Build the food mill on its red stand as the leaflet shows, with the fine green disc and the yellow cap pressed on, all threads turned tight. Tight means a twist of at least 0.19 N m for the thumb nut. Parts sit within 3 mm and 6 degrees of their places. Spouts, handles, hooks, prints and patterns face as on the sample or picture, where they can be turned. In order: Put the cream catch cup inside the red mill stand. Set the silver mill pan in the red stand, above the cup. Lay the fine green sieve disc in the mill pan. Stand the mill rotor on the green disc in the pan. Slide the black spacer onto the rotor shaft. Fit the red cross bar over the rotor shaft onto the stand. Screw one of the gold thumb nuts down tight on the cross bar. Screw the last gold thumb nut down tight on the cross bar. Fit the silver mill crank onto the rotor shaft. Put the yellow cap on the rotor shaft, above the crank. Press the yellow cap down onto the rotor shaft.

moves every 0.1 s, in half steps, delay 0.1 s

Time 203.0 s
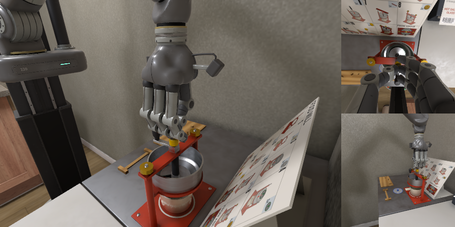C524 R497546338498600497436496423000t500490676i530506677m500510679r470509678e437425398

R499510498t500504498r500499499
R500512500r500499500
R499516503t500514494i500495498m500490497r500494498
R499520503t500523487i500489495m500485494r500490495
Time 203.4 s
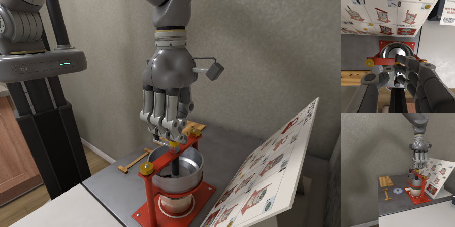C524 R497548338498600497436496423000t500491676i530505677m500509678r470508677e437426398

R499524503t500529484i500486494m500481493r500487494
R498526501
Ri500495498r500495498
Rm500480493r500499500
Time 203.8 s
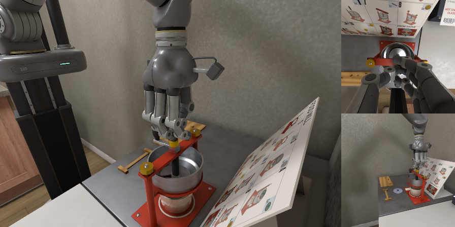C524 R497548338499600496436496423000t500494675i530492672m500511678r470496672e438426398

Rt500525485
hold
R496520498t500521487i500503501m500483494r500503501
R496508498t500505495i500515504m500495498r500512504
R496498498t500487500i500520505m500508500r500521505
